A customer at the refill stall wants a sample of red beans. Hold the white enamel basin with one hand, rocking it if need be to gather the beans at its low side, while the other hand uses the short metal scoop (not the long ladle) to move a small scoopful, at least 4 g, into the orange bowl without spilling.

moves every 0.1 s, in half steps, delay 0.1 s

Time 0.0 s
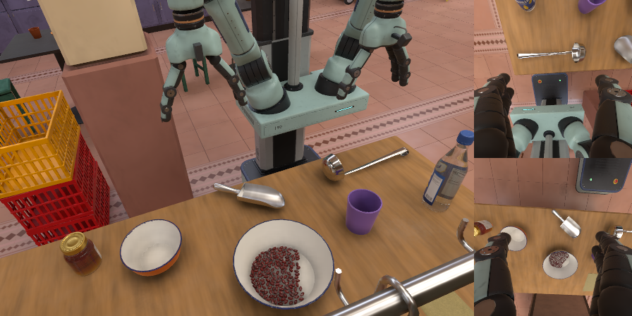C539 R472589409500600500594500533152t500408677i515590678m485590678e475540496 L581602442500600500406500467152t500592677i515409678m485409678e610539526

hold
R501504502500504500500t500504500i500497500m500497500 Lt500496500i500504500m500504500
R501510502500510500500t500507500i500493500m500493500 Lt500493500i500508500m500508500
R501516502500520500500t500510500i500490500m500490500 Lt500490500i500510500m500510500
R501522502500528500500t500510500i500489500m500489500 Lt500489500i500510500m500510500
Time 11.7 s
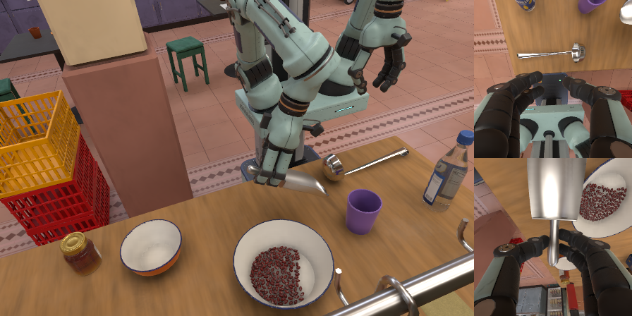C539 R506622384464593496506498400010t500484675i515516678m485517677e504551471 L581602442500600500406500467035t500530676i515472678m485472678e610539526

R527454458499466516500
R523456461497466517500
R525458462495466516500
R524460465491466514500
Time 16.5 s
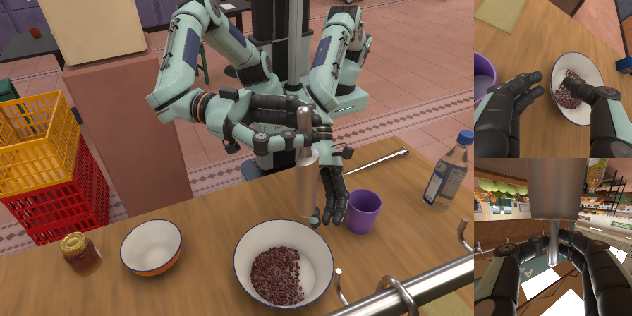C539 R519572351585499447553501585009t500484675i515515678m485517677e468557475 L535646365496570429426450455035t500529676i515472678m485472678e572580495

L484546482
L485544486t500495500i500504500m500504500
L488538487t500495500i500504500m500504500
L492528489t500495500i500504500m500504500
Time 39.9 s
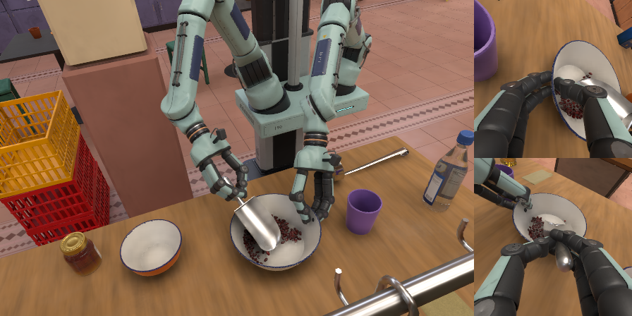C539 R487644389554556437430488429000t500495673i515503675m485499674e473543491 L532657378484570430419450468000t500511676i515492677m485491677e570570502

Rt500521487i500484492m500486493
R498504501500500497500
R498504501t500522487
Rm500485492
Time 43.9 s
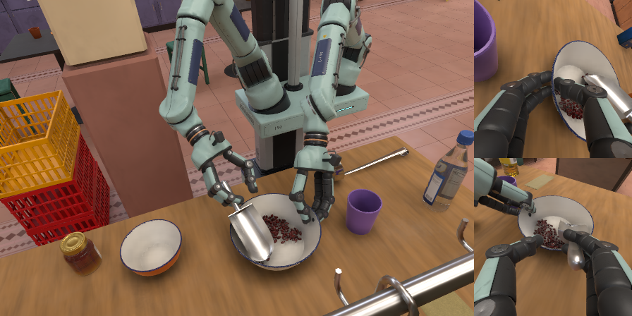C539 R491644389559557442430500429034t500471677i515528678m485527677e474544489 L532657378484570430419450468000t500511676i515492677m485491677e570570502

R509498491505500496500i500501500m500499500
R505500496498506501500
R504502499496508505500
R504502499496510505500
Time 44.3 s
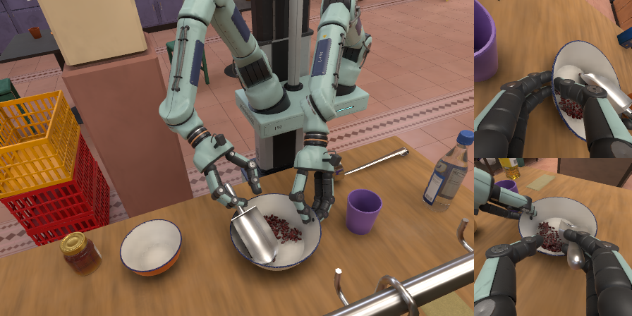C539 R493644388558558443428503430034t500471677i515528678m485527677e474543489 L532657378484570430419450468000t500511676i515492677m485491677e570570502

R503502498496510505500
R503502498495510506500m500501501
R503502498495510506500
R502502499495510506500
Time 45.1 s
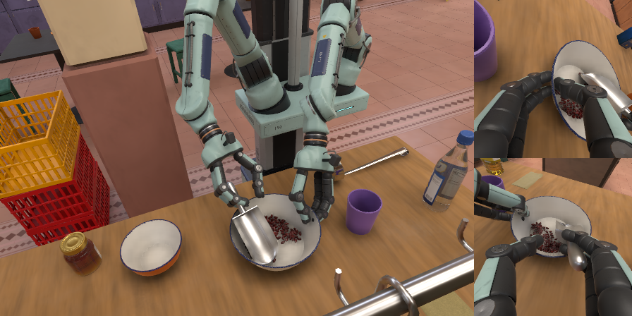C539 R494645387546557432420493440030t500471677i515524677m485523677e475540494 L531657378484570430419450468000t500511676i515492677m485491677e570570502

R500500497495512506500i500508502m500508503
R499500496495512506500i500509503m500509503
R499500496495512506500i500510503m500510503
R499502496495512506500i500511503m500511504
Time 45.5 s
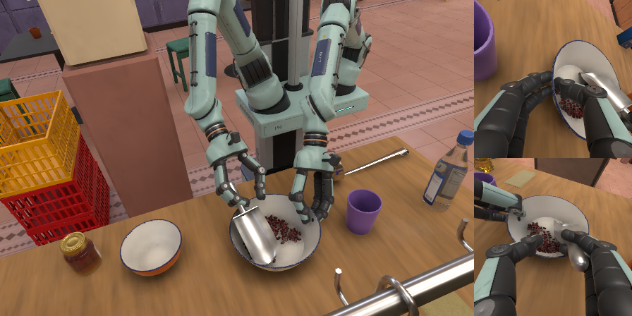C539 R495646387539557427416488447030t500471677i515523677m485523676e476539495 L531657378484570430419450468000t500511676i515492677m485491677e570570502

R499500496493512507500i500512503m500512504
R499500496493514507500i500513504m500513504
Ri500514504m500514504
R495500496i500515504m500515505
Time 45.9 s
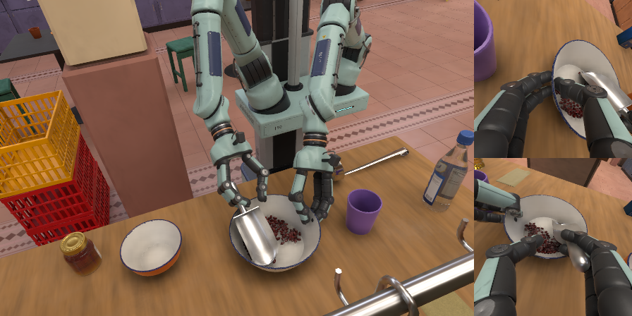C539 R495646387533556424414484452030t500471677i515523677m485524677e477539496 L531657378484570430419450468000t500511676i515492677m485491677e570570502

R494500495498506501500i500516504m500516505
Rm500515504
Ri500513502
Rm500515504
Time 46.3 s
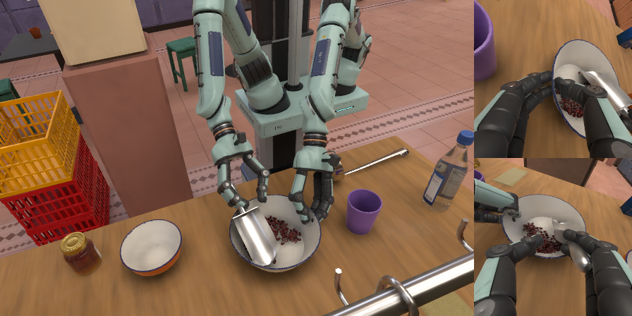C539 R495646386532555423414484452033t500471677i515527678m485526677e477539496 L531657378484570430419450468000t500511676i515492677m485491677e570570502

Rm500515504
R496498495498506504500
R496498495496510505500m500515504
R496500495496512505500
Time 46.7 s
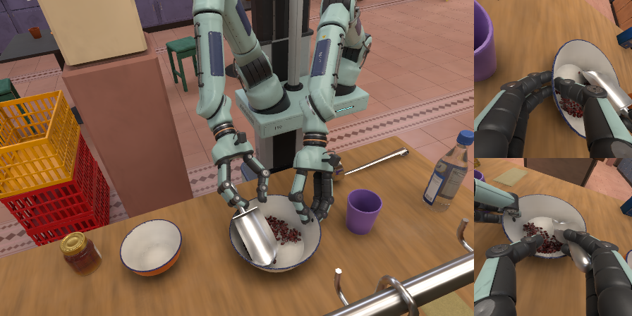C539 R496646386531555423413483453034t500471677i515528678m485527677e478539496 L531657378484570430419450468000t500511676i515492677m485491677e570570502

R495500494495512506500m500516504
R494500492495512506500
R494500492495512506500
R494500492495514506500m500517505 Lt500473485i500519491m500522488
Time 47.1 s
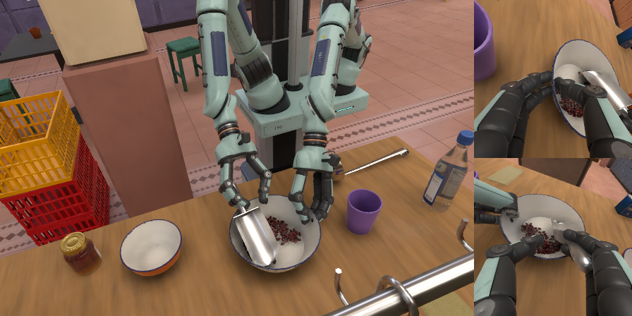C539 R496647386525554420412479458033t500471677i515527678m485526677e480538495 L531657378484570430419450468000t500511676i515492677m485492677e570570502

R493502493495514506500m500518505
R493502493495514506500
R493502493495514506500i500515503m500520505
R494502492495514506500
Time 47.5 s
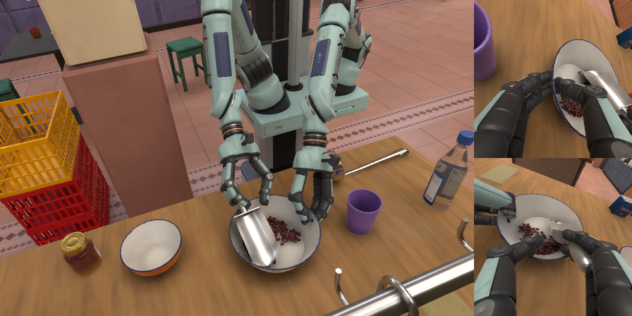C539 R495647385520553417410476463038t500471677i515528678m485535680e483538494 L531657378484570430419450468000t500511676i515492677m485492677e570570502

R502500496495512506500i500507501m500503501
R503500498495510504500i500493499m500489498
R503502498495510504500i500489498m500485497
R502502496496508505500i500490498m500486496
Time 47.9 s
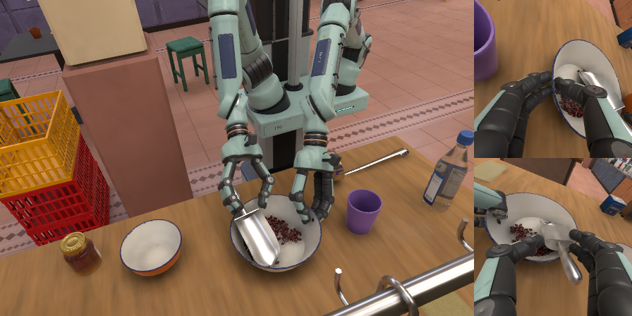C539 R495647384511550414408472472041t500471677i515534680m485536680e488538492 L531657378484570430419450468000t500511676i515492677m485491677e570570502

R502502496496508505500
Ri500497499m500495498
Rm500495499
hold
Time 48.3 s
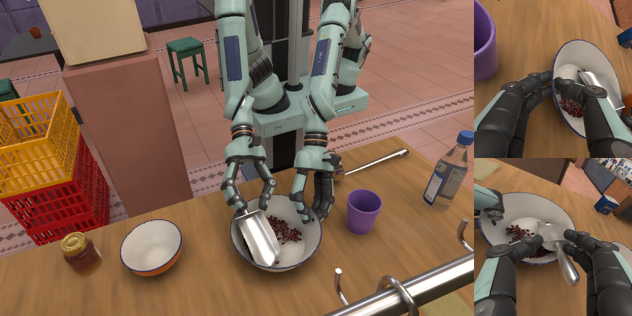C539 R495647384507549413408469475036t500470677i515528678m485530678e490538491 L532657378484570430419450468000t500511676i515492677m485491677e570570502

Rm500495499
Rm500495499
Rt500502499m500495499
Rm500494498
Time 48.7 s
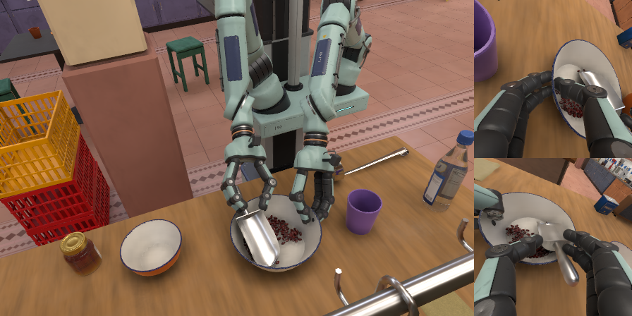C539 R495647384507549413408469475036t500470677i515528678m485529678e490538491 L532657378484570430419450468000t500511676i515492677m485491677e570570502

hold
hold
Rm500496499
Rt500506499i500496499m500495499
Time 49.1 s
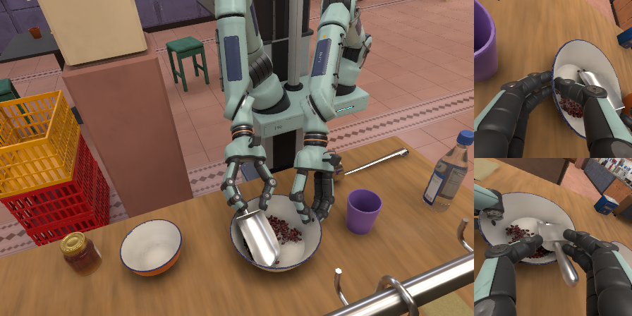C539 R495647384507549413408469475036t500470676i515528678m485529678e490538491 L532657378484570430419450468000t500511676i515492677m485491677e570570502

Rt500510497i500493498m500492498
Rt500512497i500491498m500490498
Rt500509498i500495499m500491498
Rt500504499
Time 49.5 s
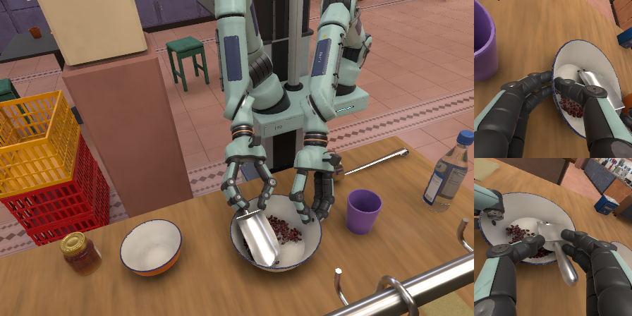C539 R496647384508549413408469475025t500476675i515520676m485527678e490538491 L532657378484570430419450468000t500511676i515492677m485491677e570570502

Rt500502500i500502501m500495499
Rt500501500i500503501m500496499
Rt500499500i500504501m500497499
hold
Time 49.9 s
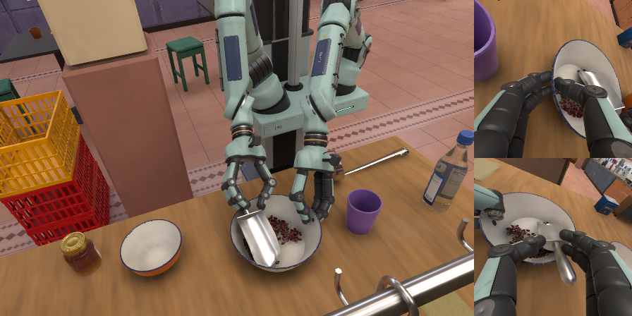C539 R495647384508549413408469475026t500475675i515522677m485527678e490538491 L532657378484570430419450468000t500511676i515492677m485491677e570570502

Rt500498501m500498500
Ri500502501m500499500
hold
hold
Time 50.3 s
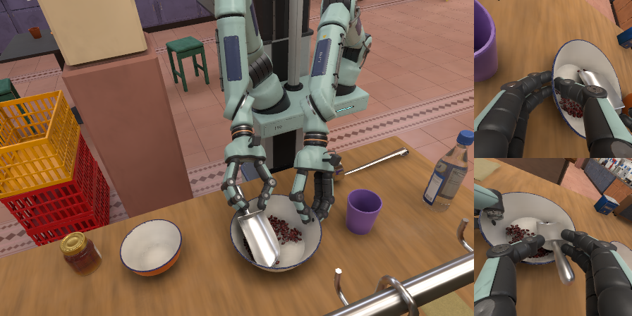C539 R495648384507549413408469475030t500473676i515525678m485527678e490538491 L532657378484570430419450468000t500511676i515492677m485491677e570570502

Ri500501500
hold
hold
Rt500499500
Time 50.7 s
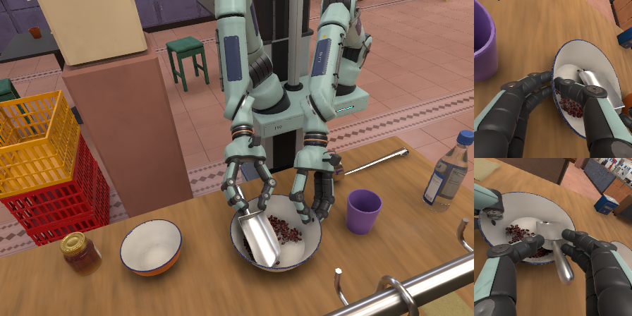C539 R495648384507549413408469475031t500473676i515525678m485527678e490538491 L532657378484570430419450468000t500511676i515492677m485491677e570570502

hold
hold
hold
hold
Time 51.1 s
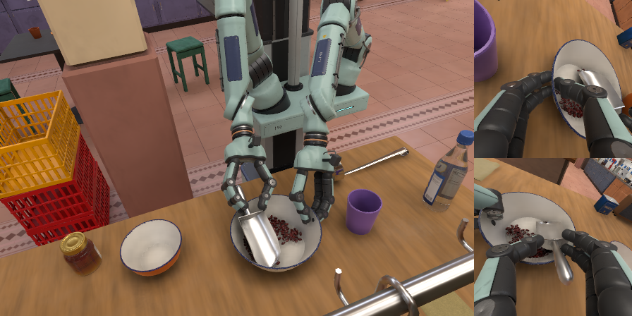C539 R495648384507549413408469475031t500472676i515526678m485527678e490538491 L532657378484570430419450468000t500511676i515492677m485491677e570570502

hold
Ri500502500m500501500
hold
hold
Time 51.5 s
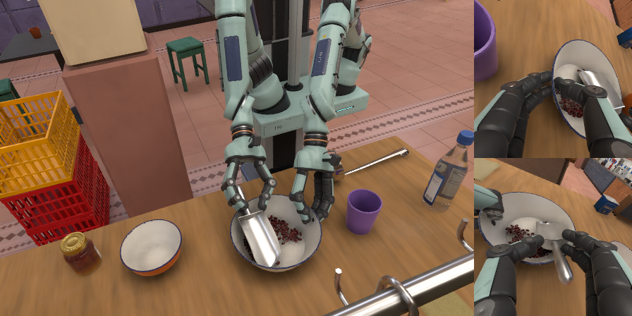C539 R495648384507549413408469475032t500472676i515526678m485527678e490538491 L532657378484570430419450468000t500511676i515492677m485491677e570570502

Rt500499500
hold
hold
hold
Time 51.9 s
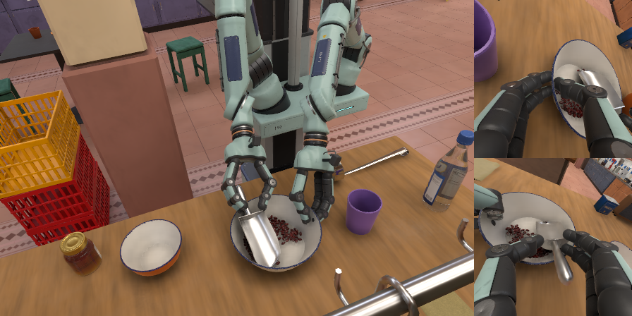C539 R495648384507549413408469475033t500471676i515527678m485527678e490538491 L532657378484570430419450468000t500511676i515492677m485491677e570570502

Rt500499500
hold
Rt500499501
hold
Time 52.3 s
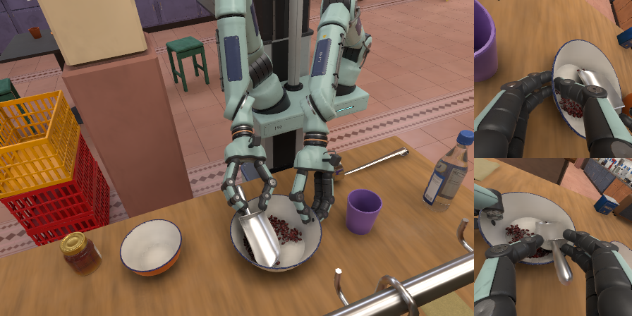C539 R495648384507549413408469475034t500471676i515527678m485527678e491538491 L532657378484570430419450468000t500511676i515492677m485491677e570570502

hold
hold
Rt500501500
hold
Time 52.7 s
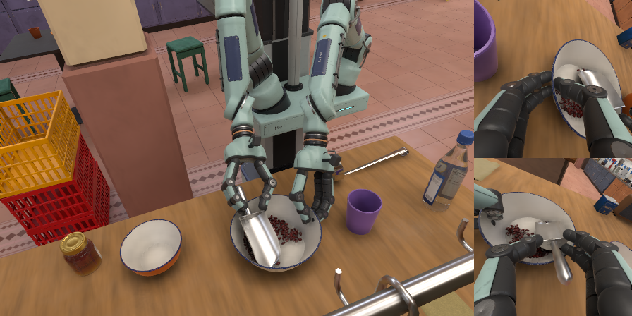C539 R495648384507549413408469475034t500470677i515527678m485527678e490538491 L532657378484570430419450468000t500511676i515492677m485491677e570570502

Rt500501499
hold
Lt500473484m500521489
hold
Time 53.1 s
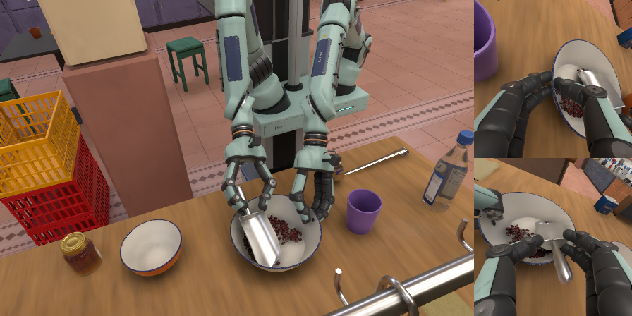C539 R495648384507549413408469475034t500471676i515527678m485527678e491538491 L532657378484570430419450468000t500511676i515492677m485491677e570570502

hold
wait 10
Rt500501500
hold
hold
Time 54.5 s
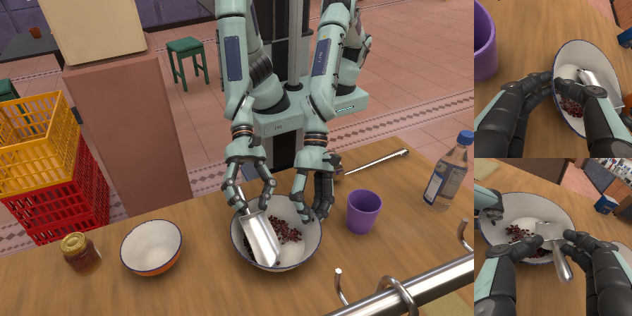C539 R495648384507549413408469475034t500471676i515527678m485527678e491538491 L532657378484570430419450468000t500511676i515492677m485491677e570570502

hold
Rt500500501
hold
hold
